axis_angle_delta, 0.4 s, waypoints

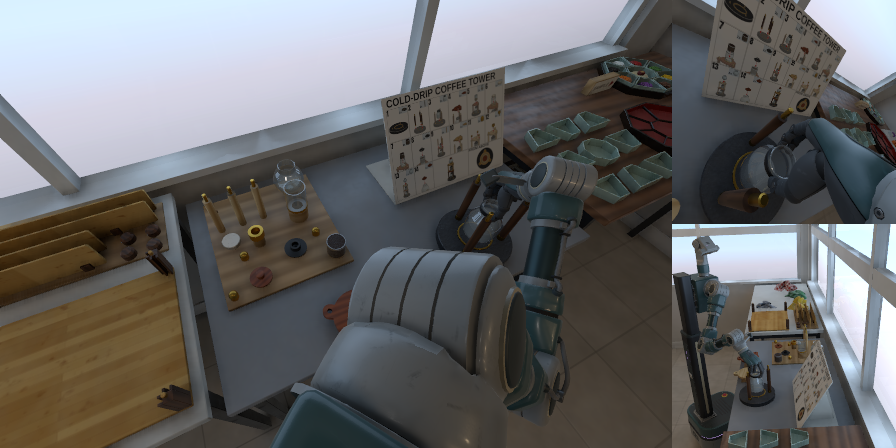R -24 -651 141, -1 0 -100, 33 -94 0, 41, tips 16 19 124, 24 75 125, 7 75 125, -10 43 56, -22 42 51. Base. Head -61 53. Camera 84 -71 684, 29 -53 -80, -88 -48 0

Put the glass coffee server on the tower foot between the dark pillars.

position: 0.0 0.0 -0.4; rotation: -0.86 -0.37 -0.36 0.2; gripper: 2.7; thumb: 0.2 2.1 -0.5; index: -0.1 -1.1 -0.2; middle: 0.0 -1.1 -0.3; ring: 0.0 0.0 0.0; little: 0.0 0.0 0.0
base: 0.0 0.0 0.0
head: 0.1 0.0
